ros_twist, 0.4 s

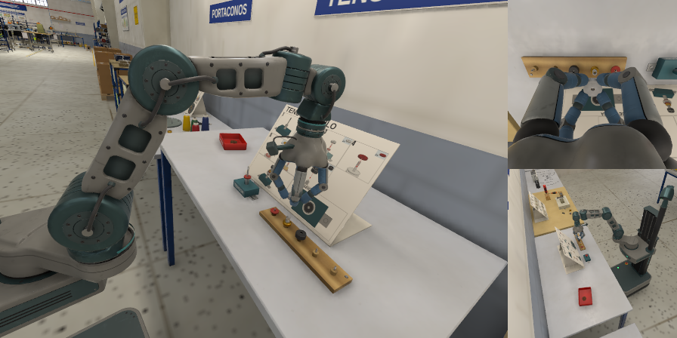R 556 -272 117, 0 0 -100, 80 61 0, 27, tips 0 -23 156, 24 0 156, 0 24 156, -23 0 156. Base. Camera 141 -557 415, 61 66 -44, 77 -63 12

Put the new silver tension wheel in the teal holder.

twist: {linear: {x: 0.034, y: 0.241, z: 0.037}, angular: {x: 0.00, y: 0.00, z: 0.00}}
gripper: {position: 0.012}
thumb: {thumb_x: 0.000, thumb_y: -0.003, thumb_z: 0.002}
index: {index_x: 0.001, index_y: 0.000, index_z: 0.003}
middle: {middle_x: 0.000, middle_y: 0.000, middle_z: 0.000}
ring: {ring_x: -0.001, ring_y: 0.000, ring_z: 0.003}
cmd_vel: {linear: {x: 0.000, y: 0.000}, angular: {z: 0.000}}
